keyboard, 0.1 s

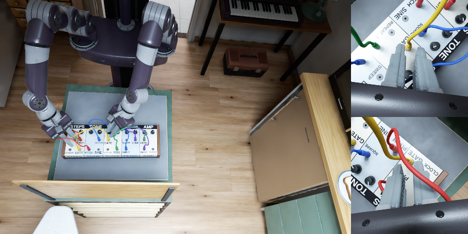R -274 993 350, 40 86 -32, -62 0 -78, 17. L -127 992 397, -44 83 -33, -61 0 79, 16. Base. Camera 1111, 12 89 43, 99 -14 0

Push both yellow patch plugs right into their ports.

R> a6 r15 w6 L> d6 r14 w5
